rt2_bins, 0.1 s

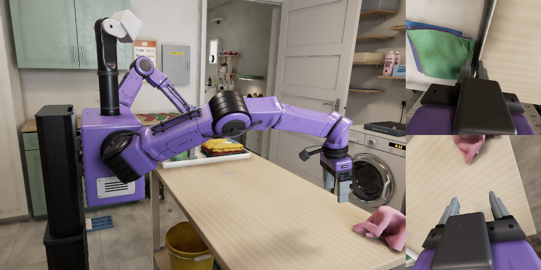R 672 -382 991, 21 1 -98, -30 -95 -7, 71. L 460 351 894, 0 4 -100, 3 -100 -4, 18. Base. Camera -8 -959 1357, 37 90 -24, 93 -37 2

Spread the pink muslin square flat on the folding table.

0 128 128 128 128 128 128 63 128 125 128 128 129 128 207 128 128 128
